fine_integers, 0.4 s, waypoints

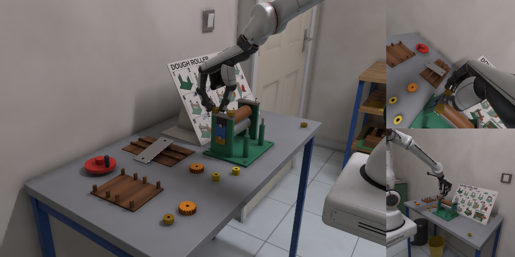R 565 35 169, 0 0 -100, 99 15 0, 15, tips 18 48 176, 34 84 178, 8 84 177, -14 61 79, -31 59 72. Base. Camera 51 881 496, 54 -76 -38, -81 -58 1
56547,3547,16881,-20494,-23792,20,1496,1803,4778,17641,3371,8432,17798,824,8376,17702,-1411,6068,7925,-3104,5932,7202,0,0,0

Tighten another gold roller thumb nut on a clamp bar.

56686,3672,16937,-23524,-20804,-40,0,2809,6334,17189,3177,7737,17498,824,7876,17500,-1426,6040,7950,-3022,5878,7346,-2,-17,-6
